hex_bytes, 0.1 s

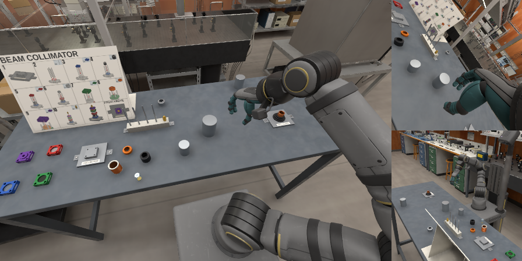R 128 335 327, 1 100 0, -49 0 87, 39, tips 13 15 104, 20 66 105, 5 67 105. Base. Camera 541, 0 78 63, 100 0 0

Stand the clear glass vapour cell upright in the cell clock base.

90D85A8627FE802757733800800800800800800800800800800800800
